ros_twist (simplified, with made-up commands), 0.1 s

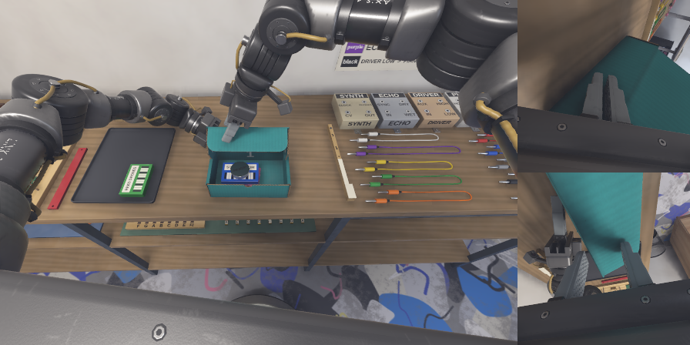R 519 131 200, -4 43 -90, -99 -11 -1, 42. L 599 149 41, -19 -86 -47, -11 -46 88, 5. Base. Head 7 55. Camera 122 9 601, 57 7 -82, 12 -99 0

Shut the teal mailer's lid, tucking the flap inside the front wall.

right_twist: {linear: {x: -0.061, y: -0.006, z: -0.083}, angular: {x: 0.03, y: -0.19, z: -0.01}}
right_gripper: {position: 0.042}
left_twist: {linear: {x: 0.000, y: 0.000, z: 0.000}, angular: {x: 0.00, y: 0.00, z: 0.00}}
left_gripper: {position: 0.008}
cmd_vel: {linear: {x: 0.000, y: 0.000}, angular: {z: 0.00}}
head: {pan: 0.00, tilt: 0.00}
